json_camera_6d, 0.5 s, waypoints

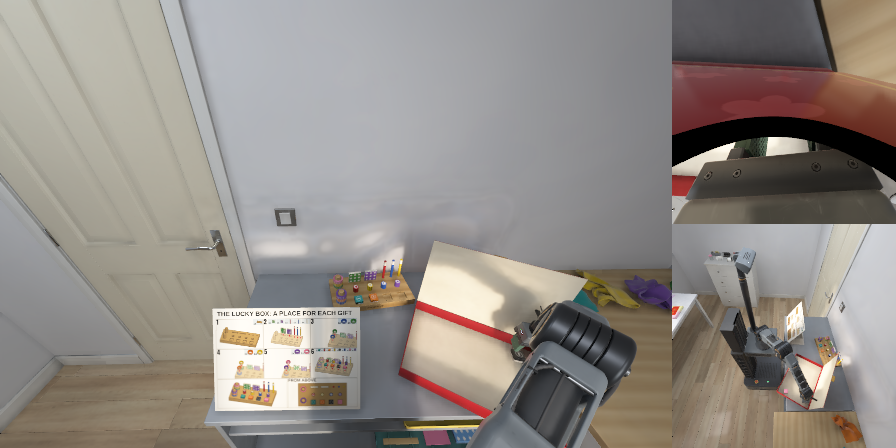R 624 404 740, 4 74 67, 97 13 -21, 44. Base. Camera 808, 0 -85 -53
{"arm": {"position": [0.624, 0.404, 0.740], "rotation": [0.242, -0.656, 0.715, 0.969, 0.130, -0.209], "gripper": 0.044}, "base": [0.000, 0.000, 0.000]}

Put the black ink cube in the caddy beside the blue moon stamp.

{"arm": {"position": [0.624, 0.439, 0.763], "rotation": [0.242, -0.656, 0.715, 0.969, 0.129, -0.209], "gripper": 0.044}, "base": [0.000, 0.000, 0.000]}
